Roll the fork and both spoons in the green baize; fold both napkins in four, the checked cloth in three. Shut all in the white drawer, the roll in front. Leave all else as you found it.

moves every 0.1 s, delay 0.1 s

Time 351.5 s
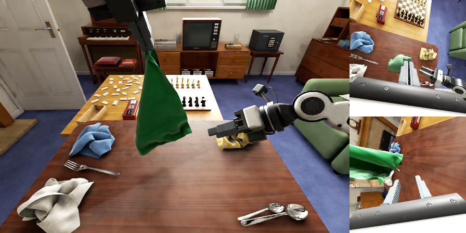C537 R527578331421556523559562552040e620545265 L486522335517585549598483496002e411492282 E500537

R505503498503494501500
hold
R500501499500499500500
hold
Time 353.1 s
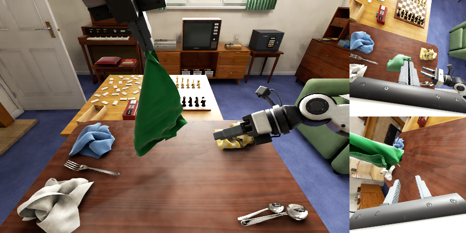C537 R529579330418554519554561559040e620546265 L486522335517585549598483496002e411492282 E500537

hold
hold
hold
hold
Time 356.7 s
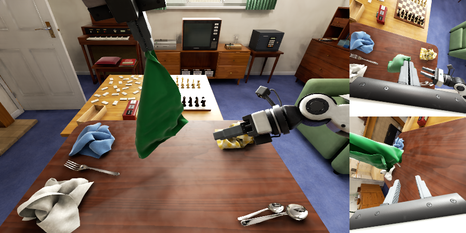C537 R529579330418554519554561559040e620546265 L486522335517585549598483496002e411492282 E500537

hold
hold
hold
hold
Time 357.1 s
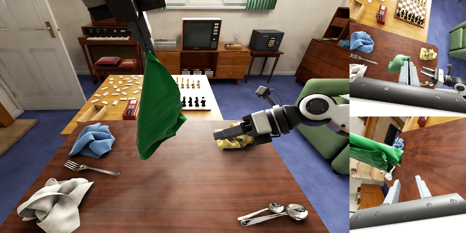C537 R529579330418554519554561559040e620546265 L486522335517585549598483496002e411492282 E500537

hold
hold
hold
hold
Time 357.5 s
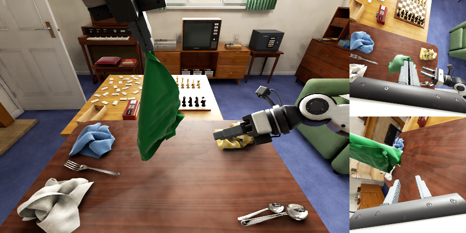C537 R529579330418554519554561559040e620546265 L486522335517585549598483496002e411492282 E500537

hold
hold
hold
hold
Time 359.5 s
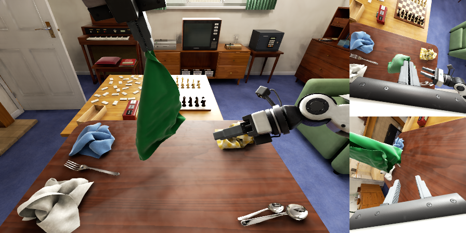C537 R529579330418554519554561559040e620546265 L486522335517585549598483496002e411492282 E500537

hold
hold
hold
hold
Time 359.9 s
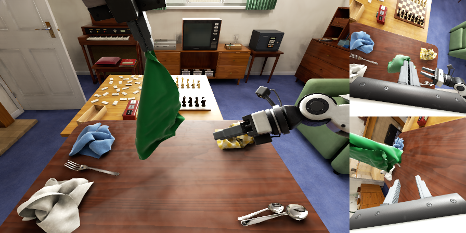C537 R529579330418554519554561559040e620546265 L486522335517585549598483496002e411492282 E500537

hold
hold
hold
hold
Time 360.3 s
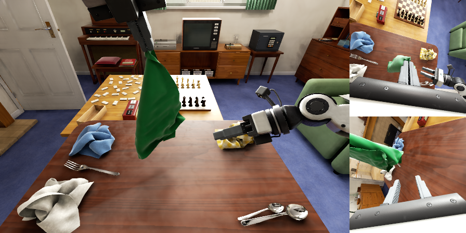C537 R529579330418554519554561559040e620546265 L486522335517585549598483496002e411492282 E500537

hold
hold
hold
hold
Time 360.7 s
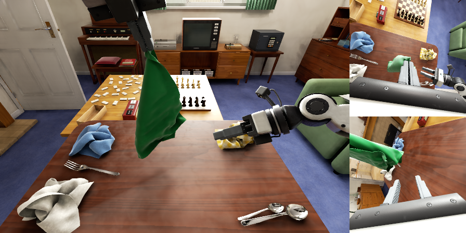C537 R529579330418554519554561559040e620546265 L486522335517585549598483496002e411492282 E500537

hold
hold
hold
hold
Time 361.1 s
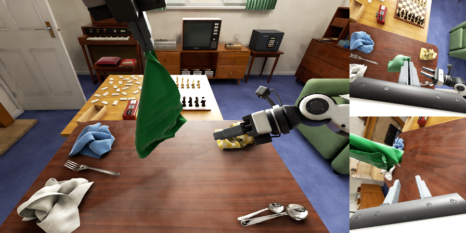C537 R529579330418554519554561559040e620546265 L486522335517585549598483496002e411492282 E500537

hold
hold
hold
hold
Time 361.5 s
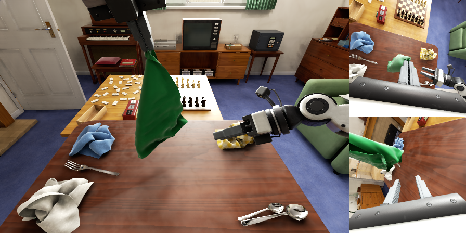C537 R529579330418554519554561559040e620546265 L486522335517585549598483496002e411492282 E500537

hold
hold
hold
hold
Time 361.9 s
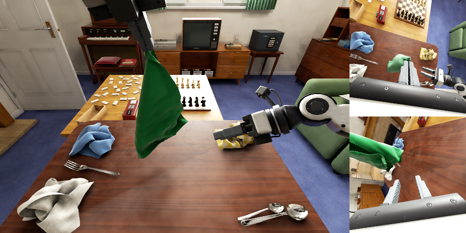C537 R529579330418554519554561559040e620546265 L486522335517585549598483496002e411492282 E500537

hold
hold
hold
hold
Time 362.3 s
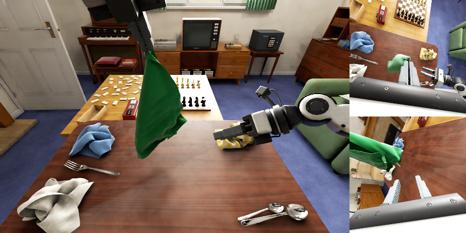C537 R529579330418554519554561559040e620546265 L486522335517585549598483496002e411492282 E500537

hold
hold
hold
hold
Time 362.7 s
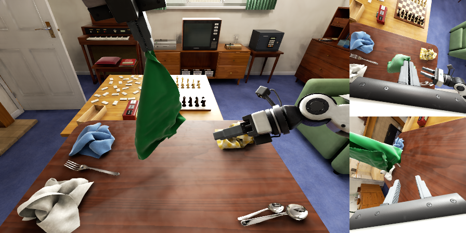C537 R529579330418554519554561559040e620546265 L486522335517585549598483496002e411492282 E500537

hold
hold
hold
hold
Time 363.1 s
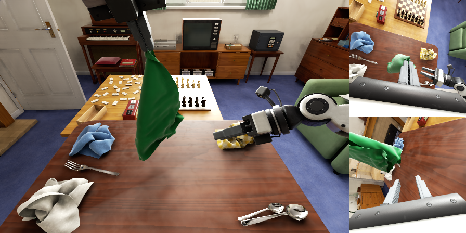C537 R529579330418554519554561559040e620546265 L486522335517585549598483496002e411492282 E500537

hold
hold
hold
hold
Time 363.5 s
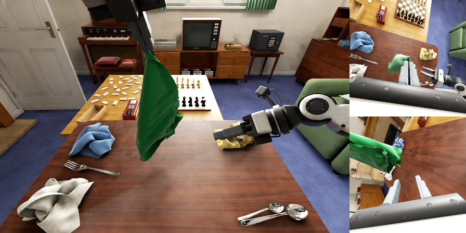C537 R529579330418554519554561559040e620546265 L486522335517585549598483496002e411492282 E500537

hold
hold
R499500500501502500492
R497501499503504499500
R494502497506506498500
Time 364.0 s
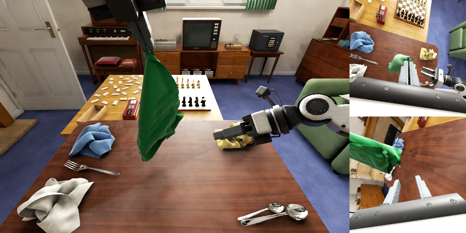C537 R529579330418554520554560558032e620546264 L486522335517585549598483496002e411492282 E500537

R492502496509509497500
R490502496510510497500
R490502496509510497500
R491502496509509497500
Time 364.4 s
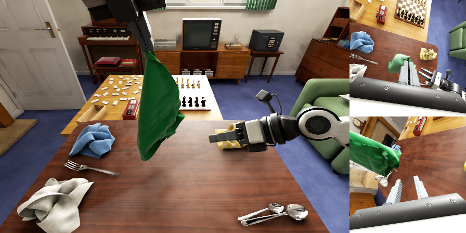C537 R525580329425554538565550558032e622543262 L486522335517585549598483496002e411492282 E500537

R491501495509509497500
R490501495509509497500
R490501496510511497500
R490501496511512497500
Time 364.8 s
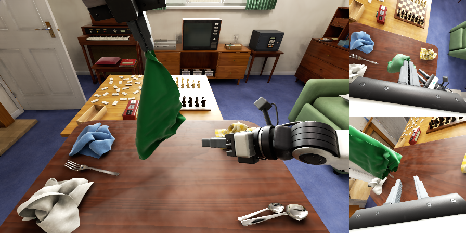C537 R521581326432551553573540555032e621546263 L486522335517585549598483496002e411492282 E500537

R490500496512513497500
R489500496513513497500
R489500495513513497500
R489499495512512497500
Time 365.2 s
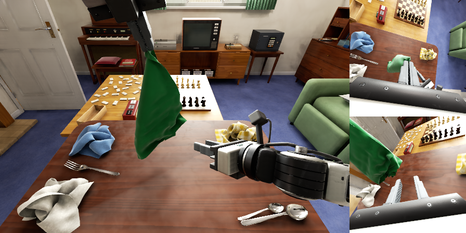C537 R516582324446543572584528546032e616559266 L486522335517585549598483496002e411492282 E500537

R489500495512512496500
R488500495512513496500
R486501496512513496500
R485501498512513497500
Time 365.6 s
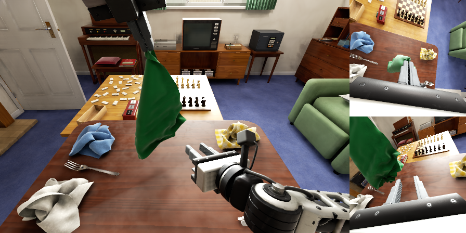C537 R510581322465530589594515532032e599578272 L486522335517585549598483496002e411492282 E500537

R484502499512512497500
R483502499512512496500
R483501499511512496500e458519506
R483501499511512497500e459515505
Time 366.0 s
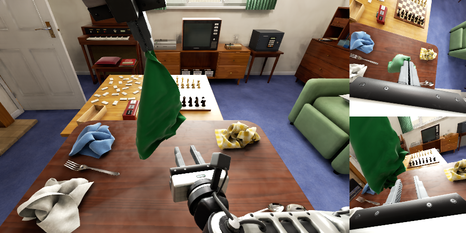C537 R504582321481516597598507518032e585587274 L486522335517585549598483496002e411492282 E500537

R484501501510510497500e465511503
R486501503508508497500e471507502
R490501507505506498500e481502503
R493501510
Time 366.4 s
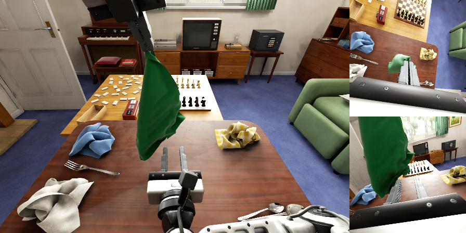C537 R498583322497502600600500503032e570592275 L486522335517585549598483496002e411492282 E500537

R496500509501501500500
R498500506
R499500504
hold
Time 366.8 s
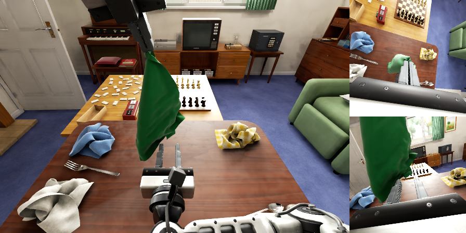C537 R495583325500500600600500500032e567592276 L486522335517585549598483496002e411492282 E500537

hold
hold
hold
hold
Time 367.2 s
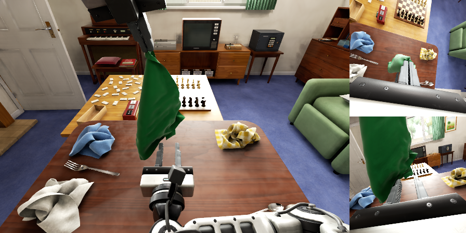C537 R495583326500500600600500500032e567592277 L486522335517585549598483496002e411492282 E500537

hold
hold
hold
hold
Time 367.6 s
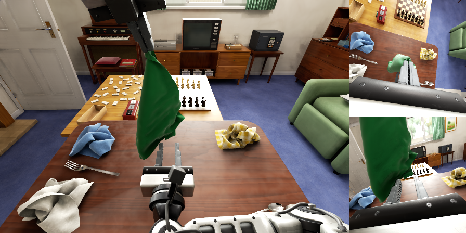C537 R495583326500500600600500500032e567592277 L486522335517585549598483496002e411492282 E500537

hold
hold
hold
hold
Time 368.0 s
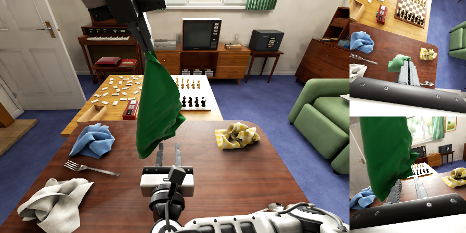C537 R495583326500500600600500500032e567592277 L486522335517585549598483496002e411492282 E500537

hold
hold
hold
hold
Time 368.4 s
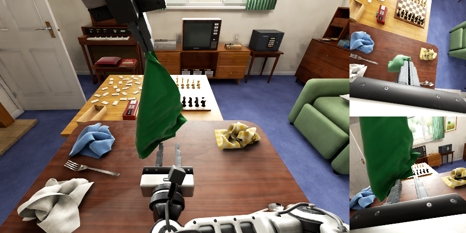C537 R495583326500500600600500500032e567592277 L486522335517585549598483496002e411492282 E500537

hold
hold
hold
hold
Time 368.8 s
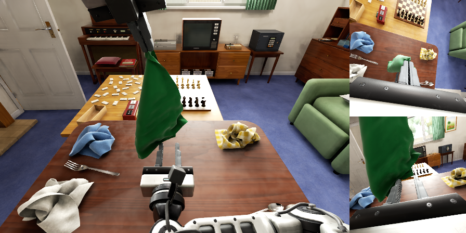C537 R495583326500500600600500500032e567592277 L486522335517585549598483496002e411492282 E500537

R500500502
R500500506
R500499510
R500499513
R499499515
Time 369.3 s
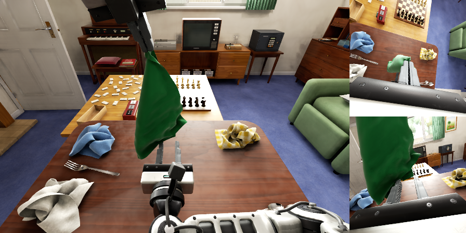C537 R495583329500500600600500500032e567591278 L486522335517585549598483496002e411492282 E500537

R499499515
R499500515
R500500514e501495507
R500499511
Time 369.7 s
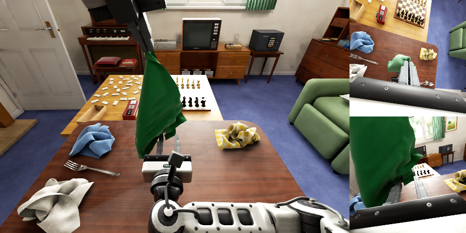C537 R495583335500500600600500500032e567589280 L486522335517585549598483496002e411492282 E500537

R499499507
hold
R500500501
hold
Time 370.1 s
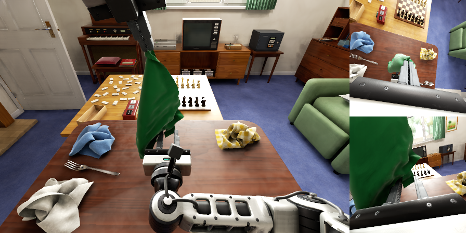C537 R495582338500500600600500500032e567588281 L486522335517585549598483496002e411492282 E500537

hold
hold
hold
hold
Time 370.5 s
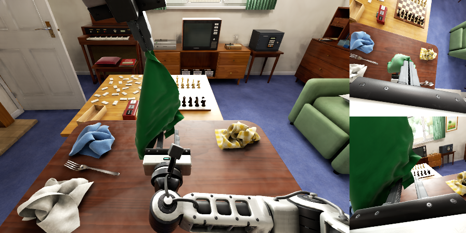C537 R495582338500500600600500500032e567588281 L486522335517585549598483496002e411492282 E500537

hold
R500500500500500500497
hold
R500500500500500500497
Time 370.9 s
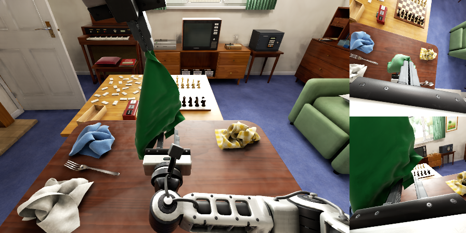C537 R495582338500500600600500500029e567588281 L486522335517585549598483496002e411492282 E500537

hold
R500500500500500500497
hold
R500500500500500500497
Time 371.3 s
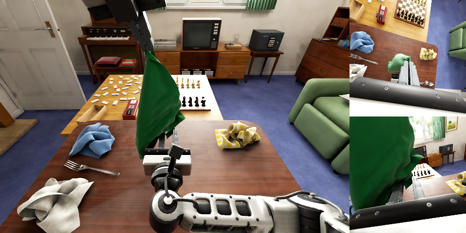C537 R495582338500500600600500500023e567588281 L486522335517585549598483496002e411492282 E500537

hold
R500500500500500500497
hold
R500500500500500500497
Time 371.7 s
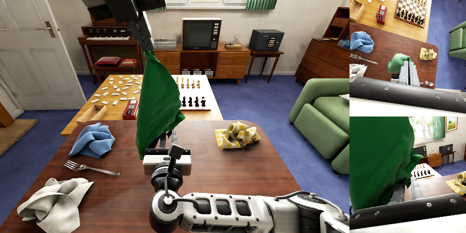C537 R495582338500500600600500500017e567588281 L486522335517585549598483496002e411492282 E500537

hold
R500500500500500500497
hold
R500500500500500500497
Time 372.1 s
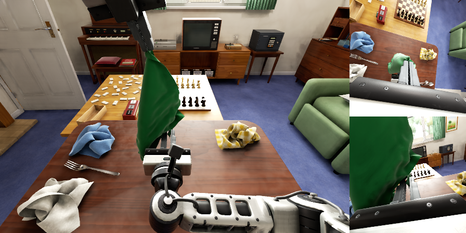C537 R495582338500500600600500500011e567588281 L486522335517585549598483496002e411492282 E500537

hold
R500500500500500500497
hold
hold
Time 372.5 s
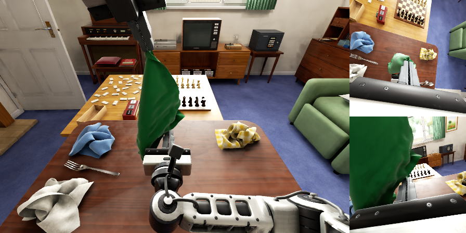C537 R495582338500500600600500500002e567588281 L486522335517585549598483496002e411492282 E500537

hold
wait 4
R501499501499498500500 L499500500501502501500
R503498502497497500500 L498501499501505503500
R506497504495495499500 L496502498501508505500
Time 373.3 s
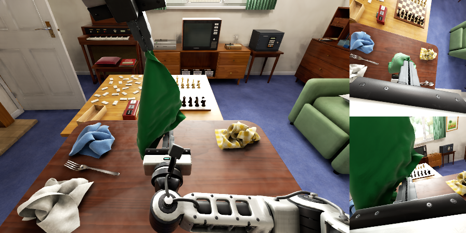C537 R495582338498501600600500502002e569588281 L486522335517585550599484494002e411492282 E500537

R508496506493493498500 L494502497502511506500
R509494507492492498500 L492502496503514507500
R509494507491491499500 L492503495503515509500
R510494508490490499500 L492503496503515509500
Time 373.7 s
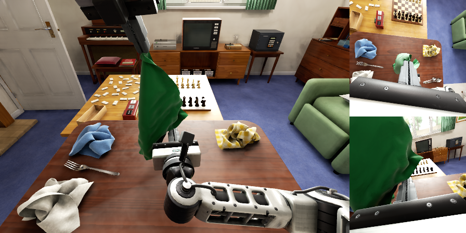C537 R498580340490510599599498511002e575585282 L483522334518585549597492479002e408493282 E500537

R511494508490490498500 L492503496503515509500
R511493507491491498500 L491503496502515509500e491502495
R511493507491491498500e524476504 L492504496502515508500
R512491507490491496500 L492505498502513507500
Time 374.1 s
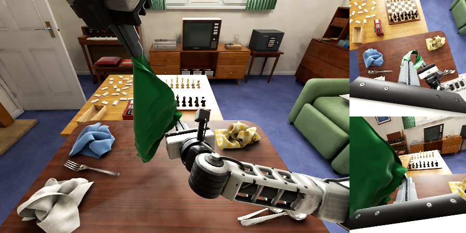C537 R503577344476525594597499525002e586578283 L480524332517585549590507457002e405495280 E500537

R514489508490492494500 L492507501502510506500
R516486509490493492500 L492510505500506503500
R518483510489494490500 L492512509499503501500
R520481511489494488500 L492514511499501501500
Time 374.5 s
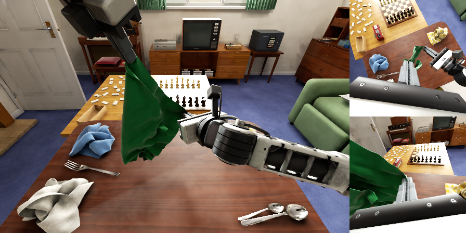C537 R509573347468540586593495537002e595565285 L476527332518586548581515444002e401498280 E500537

R521481510489494487500 L492515512
R521481510489495487500 L493515512499500500500
R520480509488495488500 L493516513
R518481508487495489500 L493517516498498499500
